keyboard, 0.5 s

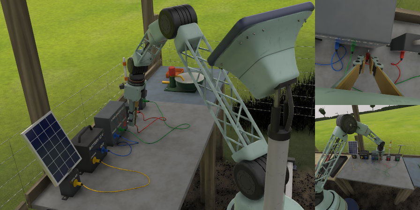R -205 967 1777, -18 98 7, 33 -1 95, 12. Base. Camera 1858, -3 44 90, 100 7 0

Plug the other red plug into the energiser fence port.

> a11 f1 w4 x12
